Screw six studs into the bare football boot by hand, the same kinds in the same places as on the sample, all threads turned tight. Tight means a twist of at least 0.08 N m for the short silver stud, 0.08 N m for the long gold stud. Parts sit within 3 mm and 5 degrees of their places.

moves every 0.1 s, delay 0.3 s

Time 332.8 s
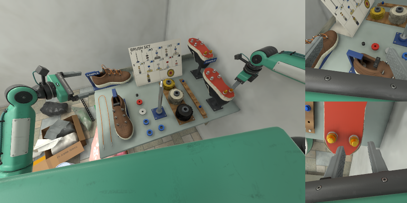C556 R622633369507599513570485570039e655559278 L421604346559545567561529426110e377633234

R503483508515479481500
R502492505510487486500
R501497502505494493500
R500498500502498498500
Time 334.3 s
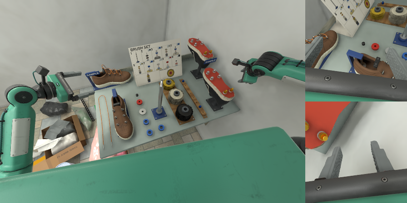C556 R624621374526582551525443579050e658553268 L421604346559545567561529426110e377633234

done
